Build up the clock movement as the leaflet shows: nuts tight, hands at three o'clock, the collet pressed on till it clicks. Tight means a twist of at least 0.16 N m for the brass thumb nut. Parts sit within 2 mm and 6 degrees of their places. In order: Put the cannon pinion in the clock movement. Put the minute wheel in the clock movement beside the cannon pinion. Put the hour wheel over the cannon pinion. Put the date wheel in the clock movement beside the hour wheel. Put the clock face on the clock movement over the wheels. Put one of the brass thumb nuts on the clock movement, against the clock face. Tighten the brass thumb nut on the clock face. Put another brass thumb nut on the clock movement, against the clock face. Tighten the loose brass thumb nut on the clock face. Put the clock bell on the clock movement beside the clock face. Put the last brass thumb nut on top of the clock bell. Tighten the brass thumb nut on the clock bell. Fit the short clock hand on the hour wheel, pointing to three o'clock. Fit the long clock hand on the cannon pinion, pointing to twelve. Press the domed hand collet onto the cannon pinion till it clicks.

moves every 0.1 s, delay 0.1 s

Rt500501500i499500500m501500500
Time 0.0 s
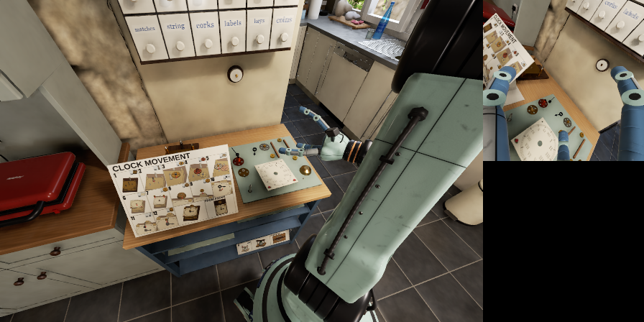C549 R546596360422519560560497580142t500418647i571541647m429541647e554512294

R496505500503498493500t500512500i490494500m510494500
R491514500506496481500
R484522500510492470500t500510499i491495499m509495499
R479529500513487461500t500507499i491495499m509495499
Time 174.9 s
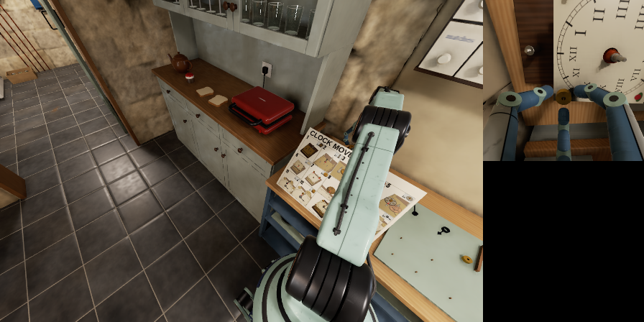C549 R638654410500600500406500466036t500474646i523513646m478513646e589573341

R500504500500459500500
R499501500500480500500
hold
R500500500
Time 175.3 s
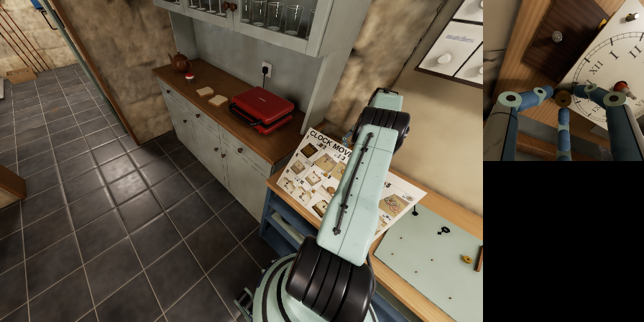C549 R638654410500600500426500433036t500474646i523513646m478513646e588573341

hold
Rt500504500i496498500m504497500
hold
R501500500501501501500t500504500
Rt500504500i496498500m504498500
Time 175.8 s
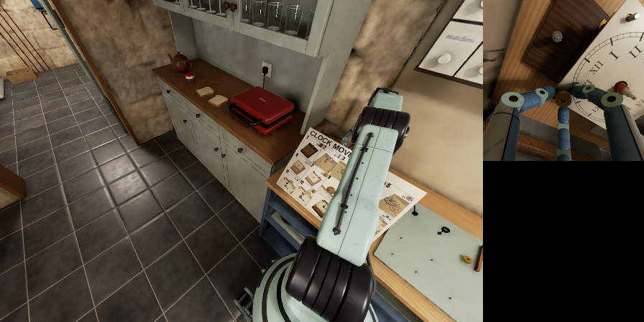C549 R638655410500600500425500434028t500478646i519511646m481511646e589573341

R500500499500500500500t500504500m504498500
Rt500504500i496498500m504498500
R500500500500512500500t500504500i496498500m501500500
R500500500500535500500t500499500i496498500
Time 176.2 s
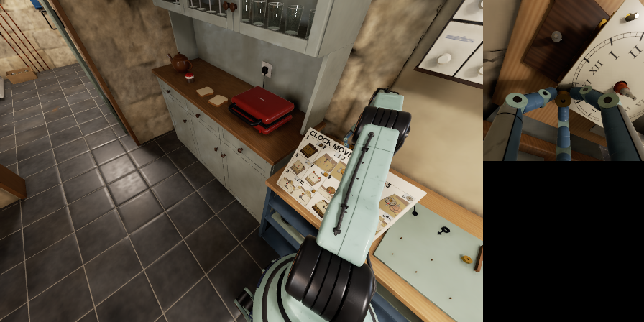C549 R638655410500600501420500439022t500481647i516509647m484510647e589573341

R500501500499550500500t500502499i497499499m504497498
R500500500499554500500t500508497i490496495m512491494
R500500501499555500500t500514494i484491490m518488490
R501500500500555500500t500515493i482490489m519487489
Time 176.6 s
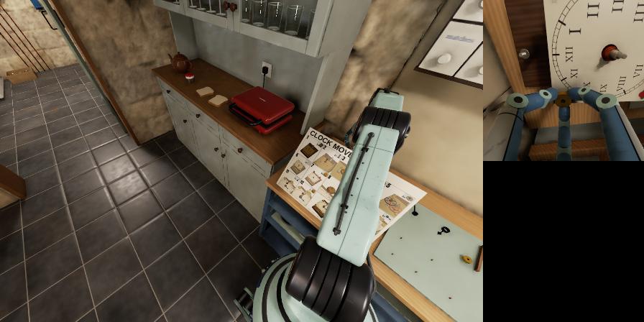C549 R638655409500600500401500515019t500483646i515508646m486511646e589573341

R501500500500555500500
R501500500499555500500
R501500500499555500500m516486489
R501500500499554500500
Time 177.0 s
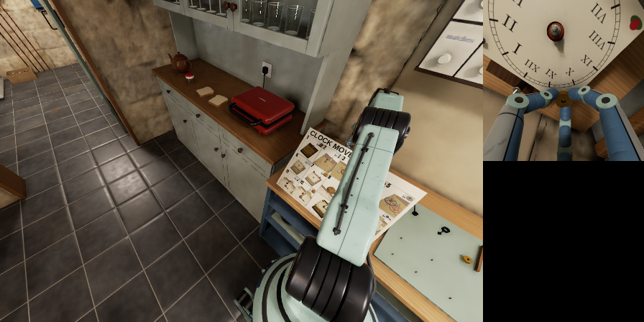C549 R638655410500600500444500583018t500483646i515508646m487511646e589573341

R501500500499555500500
R501500499500555500500
R501500499500554500500
R501500499499554500500
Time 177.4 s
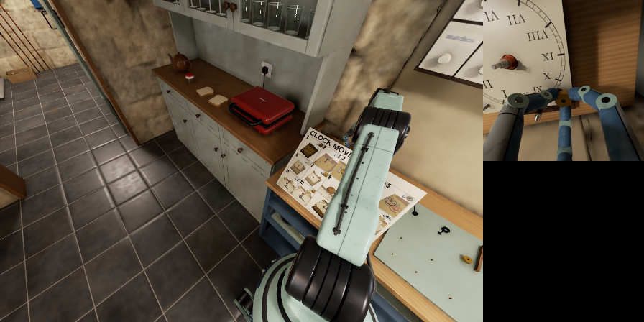C549 R638655410500600501525499597018t500483646i515508646m487511646e589573341

R501500499499555500500
R500500499500555500500
R500500499500555500500
R501500499499555500500m515485490
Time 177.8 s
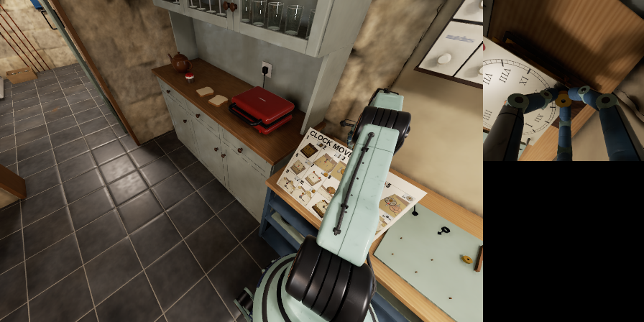C549 R638655410500600501589500546018t500483646i515508646m487511646e589573341

R501500499499554500500
R500500499500555500500
R500500499500555500500
R500500500499555500500
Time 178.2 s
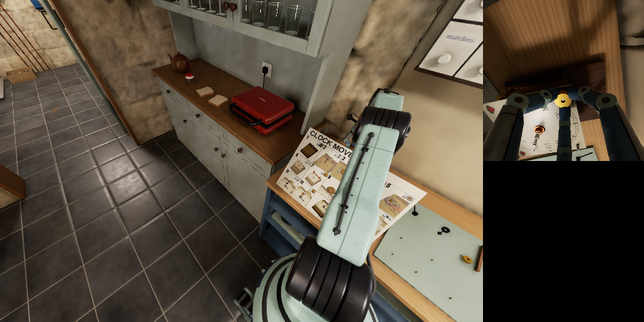C549 R638655410500600501594500466018t500483646i515507646m487510646e589573341

R500500500499555500500
R500500500500555500500
R500500500500556500500
R500500500499556500500
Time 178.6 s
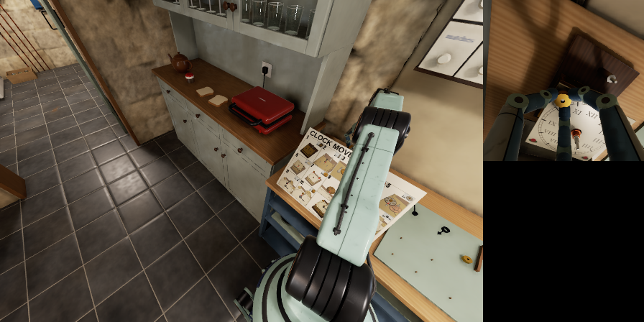C549 R638655410500600501537501407018t500483646i514508646m486510646e589573341

R500500500499555500500
R500500500499555500500
R500500500500543500500
R500500500500520500500
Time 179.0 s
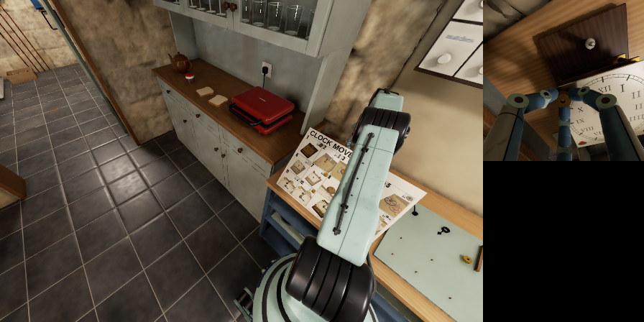C549 R638655409500600501462500408018t500483646i514508646m486510646e589573341

Rt501515492i484491490
hold
R500500500500500500500
Rt500508497i492495496m508493495
Rt500500501i500500501m501500500
Rt500498500i502501500m498501500
Rt500496500i503502500m497502500
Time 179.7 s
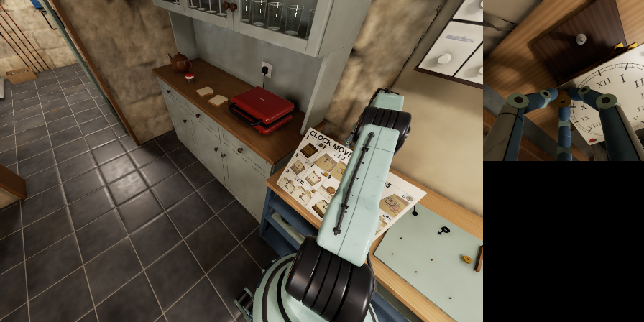C549 R638655409499600501458500409021t500481647i516509647m485511647e589573341

Rt500493499i506504499m493503499
Rt500493500i506504500m493503500
Rt500496500m495501500
hold
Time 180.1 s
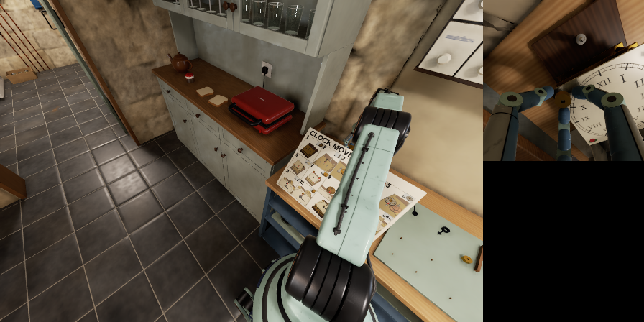C549 R638655409499600501458500409035t500474646i521512646m478514646e589573341

R500499500500497500500
R500498500500490500500
R500497500500476500500
R500497500500458500500
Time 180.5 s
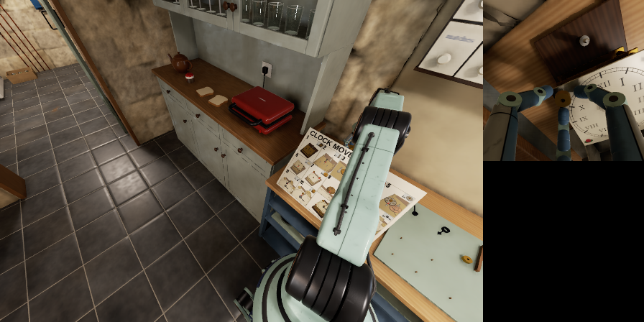C549 R638654409499600500476500403036t500474647i522513646m478513646e589573341

R500496500501446500500
R500495500501442500500
R500495500501442500500
R500497500501443500500
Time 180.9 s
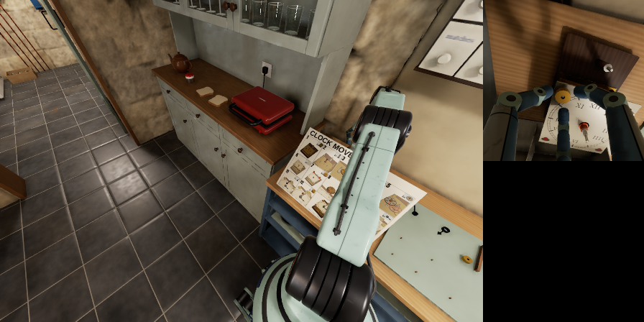C549 R638652410500600501558501418036t500474647i522513646m478513646e588572340

R500498500500443500500
R500499500500442500500
R500500500501442500500
R500500500501442500500
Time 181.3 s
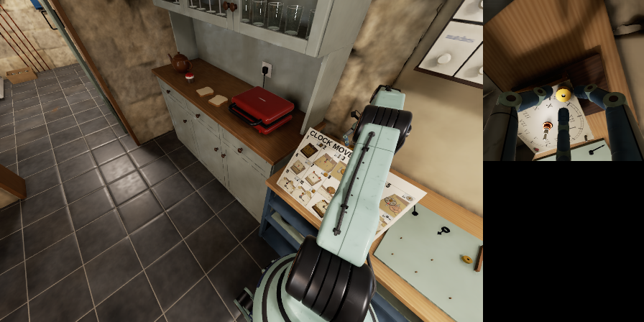C549 R638652409500600500600500493036t500474647i522513646m478513646e588572340

R500500500500443500500
R500500500500443500500
R500500500501443500500
R500500500501442500500
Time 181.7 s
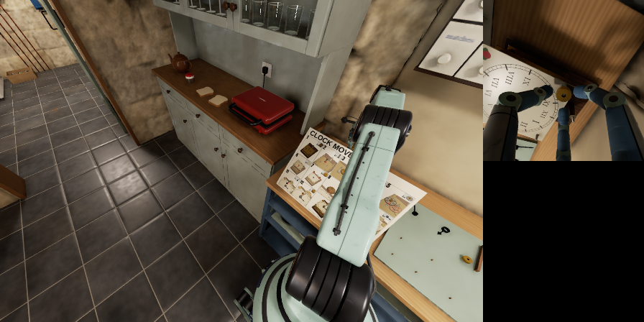C549 R638652410500600501569500572036t500474647i522513646m478513646e588571340

R500500500500443500500
R500500500500443500500
R500500500500442500500
R500500500500442500500
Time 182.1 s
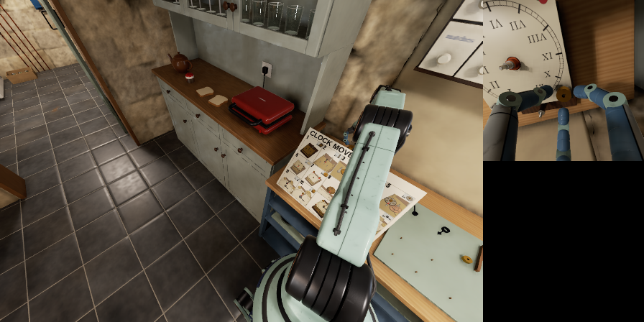C549 R638652410500600500489500599036t500474647i522513646m478513646e588572340

R500500500501442500500
R500500500501442500500
R500501500500442500500
R500504500500442500500
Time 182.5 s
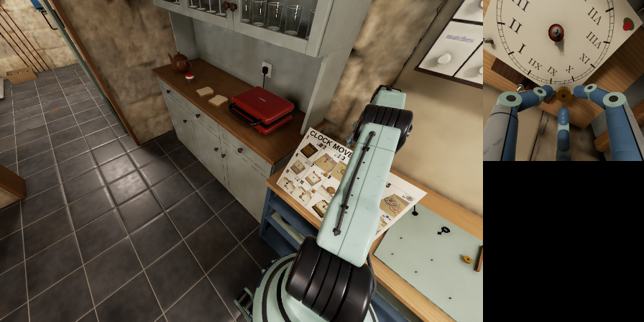C549 R638652410500600500416500555036t500474647i522513646m478513646e588572340

R500505500501442500500
R500504500501443500500
R500504500501442500500
R500505500500443500500
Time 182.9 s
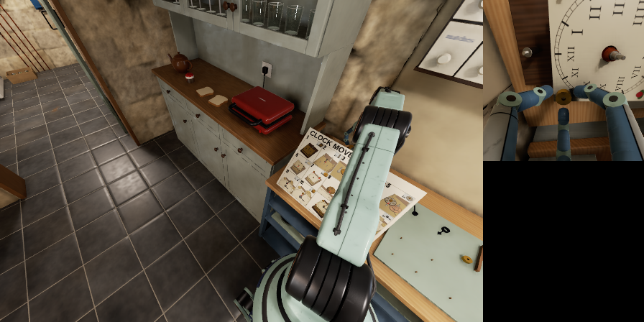C549 R638654410499600501405500470036t500474647i522513646m478513646e589573341

R500504500500455500500
R500502500501478500500
hold
hold
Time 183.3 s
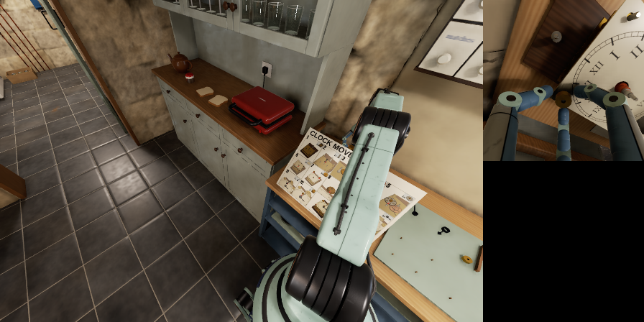C549 R638655409499600501425500434036t500474647i522513646m478513646e589573341

hold
R500499501499500499500t500505500i497498500m504498500
hold
R499500500t500505500m504498500
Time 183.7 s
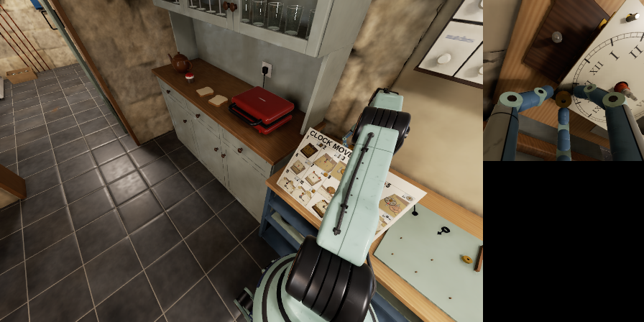C549 R638655410500600500425500434030t500477647i520512646m480512647e589573341

Rt500505500i497498500m504497500
Rt500505500i497498500m504497500
R500500500500504500500t500505500i497498500m504497500
R500500500500523500500t500499500i497498501m504497500
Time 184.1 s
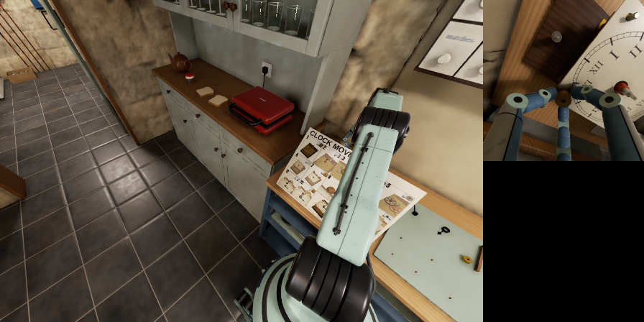C549 R638655410500600500423500436022t500482647i517510646m484509647e588573341

R500500500500544500500i497498501m500500499
R500500499500553500500t500506498i495498498m506496497
R501500500500553500500t500515494i486492491m515490491
R501500500499554500500t500522489i478488485m525484484
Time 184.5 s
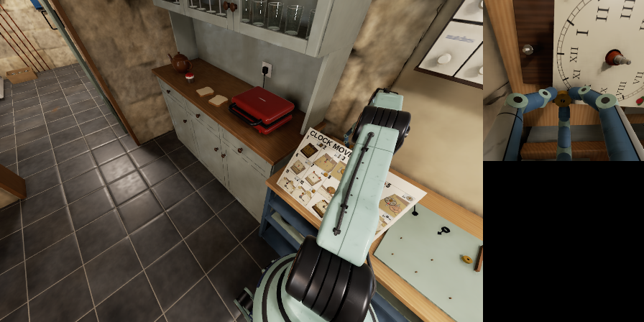C549 R638655410500600500400500504019t500482647i515508646m485511647e588573341

R500500500499555500500t500522488i476486483m527482481
R500499500500554499500m525482481
R500499499500554499500m524481482
R500499499500554500500m523481482
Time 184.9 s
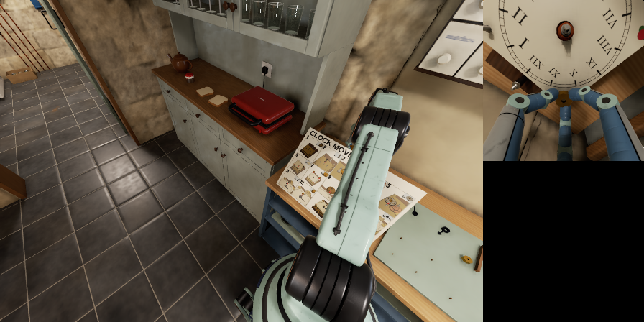C549 R638655410501600500436500577017t500484646i514509646m487511646e588573341

R500499500500554500500
R500499500500554500500
R500499500500555500500
R500499500500554500500
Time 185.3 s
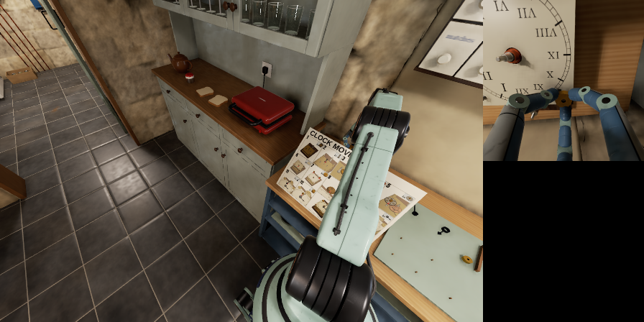C549 R638655410501600500514500599017t500483646i514508646m487511646e588573341

R500499499500554500500
R500499499500555500500
R500499500500555500500
R500499500500554500500
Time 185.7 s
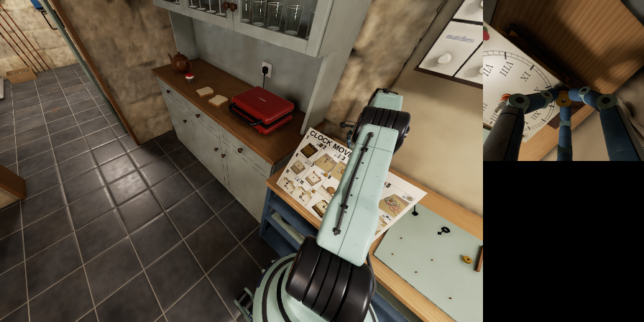C549 R638655410500600500582500557017t500483646i514508646m487511646e588573341

R500499500500554500500i477487485m523481482
R500499500500554500500
R500499500500555499500
R500499500500554499500
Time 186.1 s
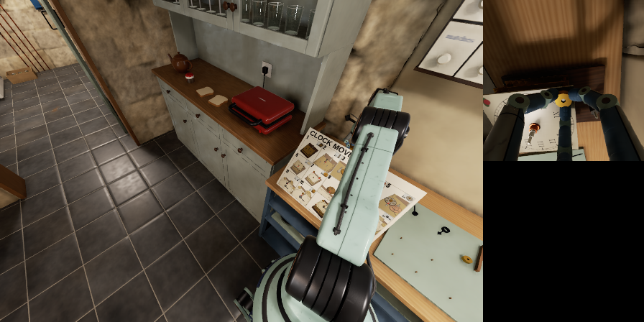C549 R638655410500600500598500478017t500483646i514509646m487511646e588573341

R500499500500555500500
R500499500500554500500
R500499500500550500500
R500499500500531500500
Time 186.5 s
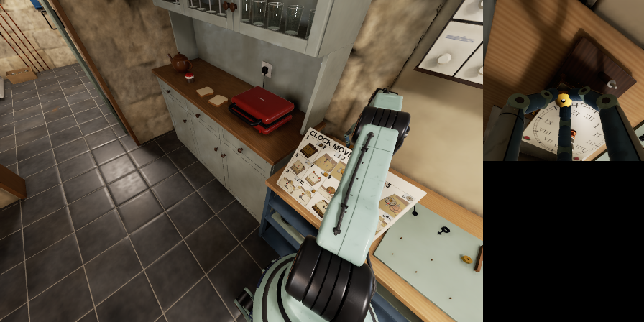C549 R638655410500600500552500414017t500483646i514509646m487511646e588573341

hold
Rt500522488i478487485m523480482
hold
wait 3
R501498499
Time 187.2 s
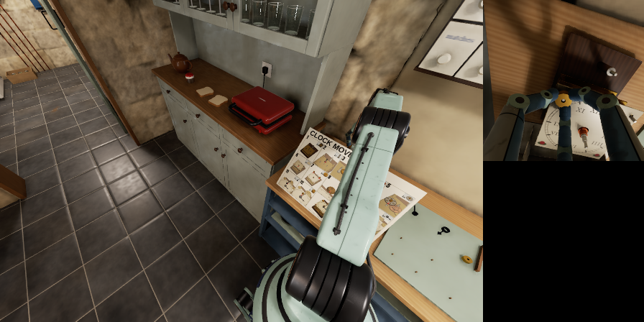C549 R638655410500600500543500410017t500483646i514509646m487511646e588573341

hold
hold
R500498500500525499500
R500498500499545499500t500523487i479487486m523480482
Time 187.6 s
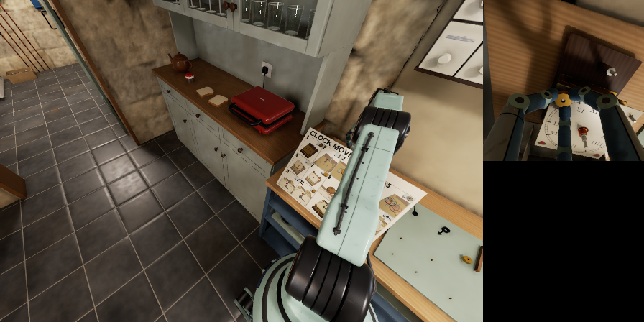C549 R638655409500600500529500404017t500483647i514509646m487510646e588573341

R501498500499532500500
R501498499500510500500
hold
hold
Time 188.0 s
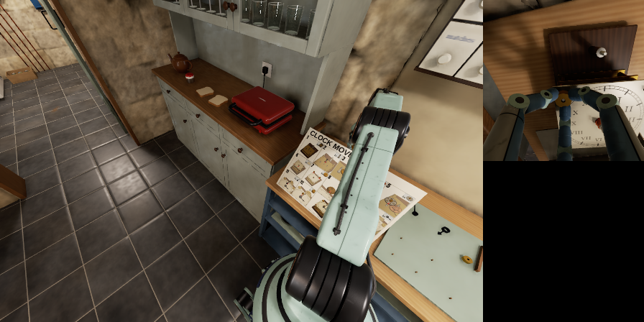C549 R638655409500600500501500400017t500483647i514508646m487511646e588573341

R501498500500524500500
R501498500500545500500
R501498499500533500500
R501498499500512500500m521477481
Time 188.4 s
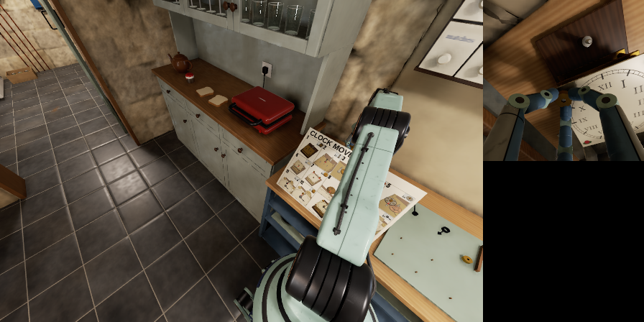C549 R638655410500600500460500408018t500483647i515507646m488512646e589573341

hold
Ri477490486m520477482
Rt500518490i482492490m518486487
Rt500506497i493497497m506494496
Rt500499500i501500500m499500500
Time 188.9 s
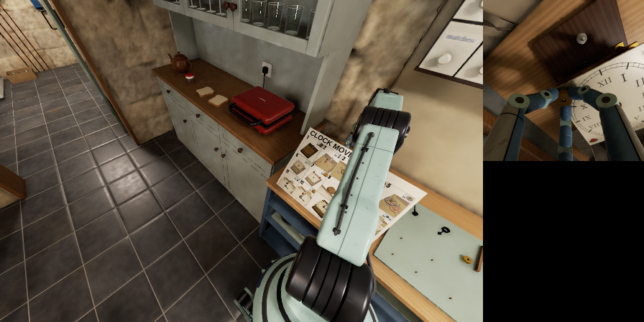C549 R638655410500600500458500409018t500483647i516507646m488512646e589573340

Rt500497500i503501500m497501500
R501499499t500495500i505502500m496502500
Rt500492499i507505500m492502499
Rt500494500i504504501m491500500
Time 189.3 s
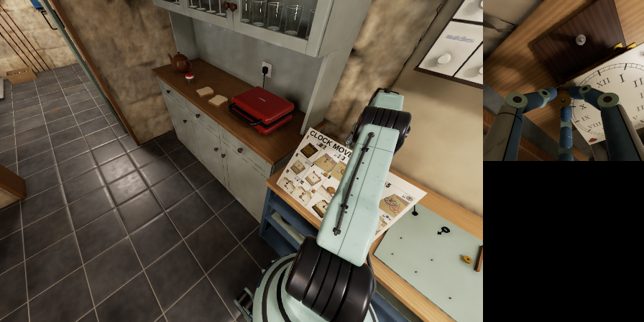C549 R639655409500600500458500409027t500478647i519509646m484514646e589573341

Rt500497500m494499500
R500500500500499500500
R500499500500493500500i500501500
R500498500500485500500
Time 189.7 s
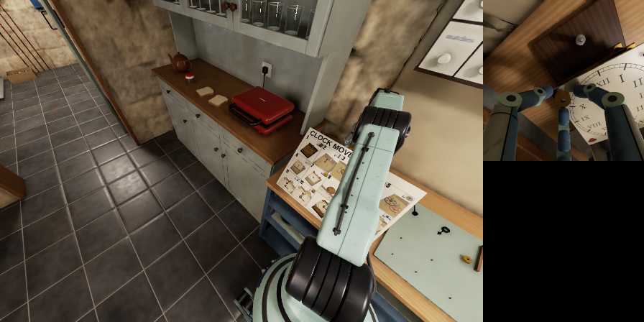C549 R639655409500600500460500408036t500474647i522512647m477514646e589573341

R500497500500469500500
R499497500500455500500
R499496500500449500500
R500496500500448500500
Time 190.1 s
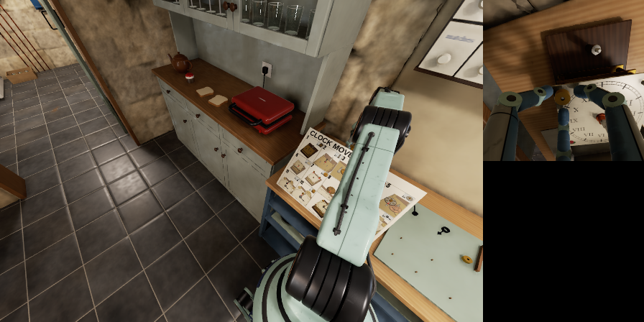C549 R638653409500600500512500401036t500474647i522513647m477513646e588572340

R500496500500447500500
R500496500500447500500
R500498500500447501500
R500501500500448501500
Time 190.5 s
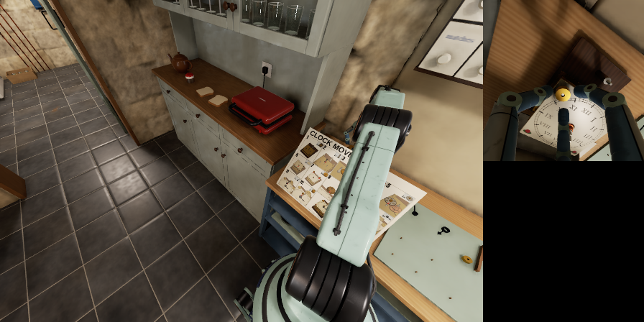C549 R638651409501600500580499440036t500474647i522513647m477513646e588572340

R500503500500448500500
R500503500501449500500
R500504500500448501500
R500505500500447500500
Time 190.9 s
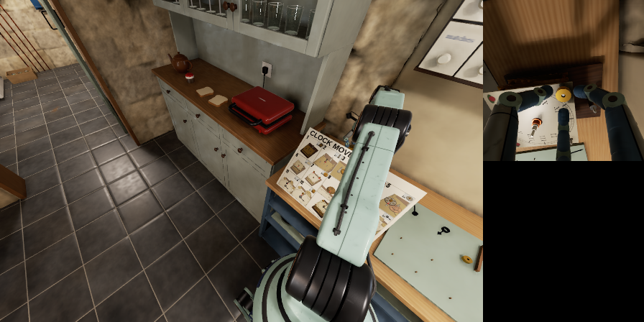C549 R638652409500600500599499516036t500474647i522513647m477513646e588572341

R500505500500449500500
R500504500500451500500
R500503500500470500500
R500501500500490500500
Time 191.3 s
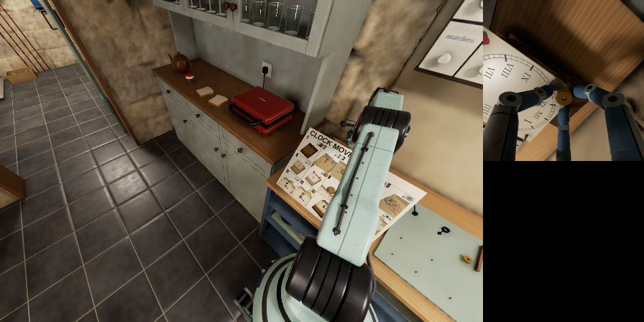C549 R638655409501600500563500578036t500474647i522513647m477513646e588573341

hold
hold
hold
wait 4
R500501501500500501500t500505500i495497500m504498500
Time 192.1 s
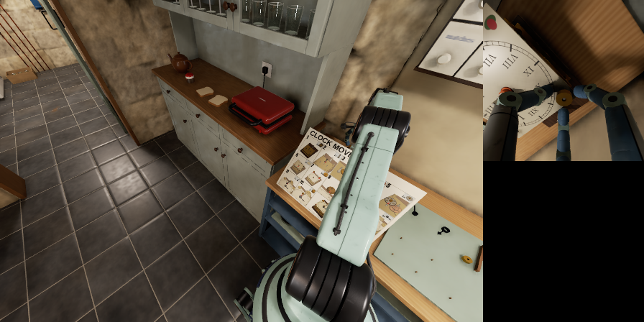C549 R638655409501600500560500580036t500474647i522513647m477513646e588573341

R499501501
R499501501500499501500t500505500i495497500m504498500
Rt500505500i495497500m504498500
Rt500505500i495497500m504498500
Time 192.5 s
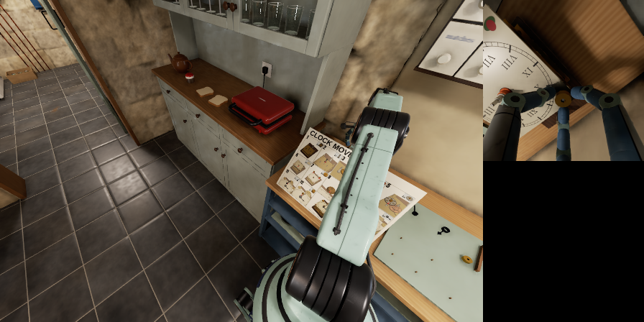C549 R638655410499600500559500581026t500479647i517510647m481511646e589574341

R501500499500504500500t500505500i495497500m504497500
R501500500500524500500t500500499i499499499m504497500
R500501500499544500500t500505498i493496497m504497498
R500501500499553500500t500513494i482492490m513492492
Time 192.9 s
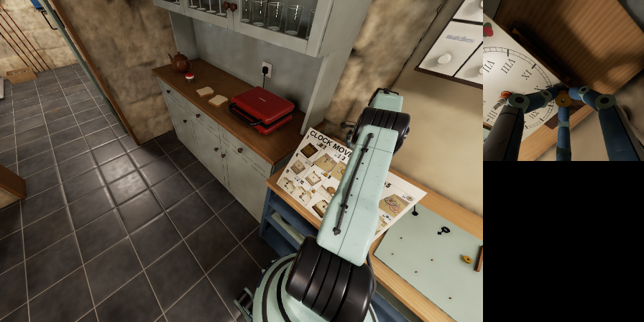C549 R638655410499600500577500564021t500481647i517507648m484510647e589574341

R500501499499552500500t500520490i471489482m521485485
R501501499499533499500t500522488i466491479m523480482
Rt500520489i465495479m520476483
R501499498500502500500i471495483m518473484
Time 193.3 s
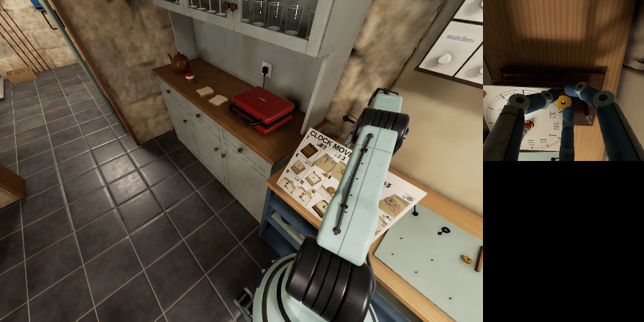C549 R638655410500600500599500510016t500485645i514497644m489516645e589574341

Ri476497487m516472484
Rm516471484
R501499498500503500500i477501488
R501499498499524500500m515470483
